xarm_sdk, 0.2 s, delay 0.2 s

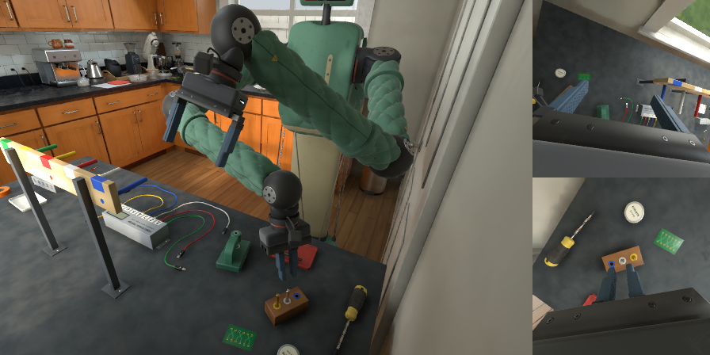R 887 127 929, 19 19 -96, 71 -71 0, 19. L 954 -53 1244, 41 -22 -88, -12 -97 19, 110. Camera 1341 228 1439, -82 -30 -48, -36 93 3
right.set_servo_cartesian([886.8, 127.1, 928.6, -180.0, -15.3, 45.0])
right.set_gripper_position(144)
left.set_servo_cartesian([953.8, -53.0, 1244.2, 167.9, -25.3, -1.6])
left.set_gripper_position(850)

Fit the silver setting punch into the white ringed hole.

right.set_servo_cartesian([883.6, 125.0, 957.9, -179.9, -15.2, 45.0])
left.set_servo_cartesian([953.6, -53.1, 1244.3, 167.9, -25.3, -1.6])
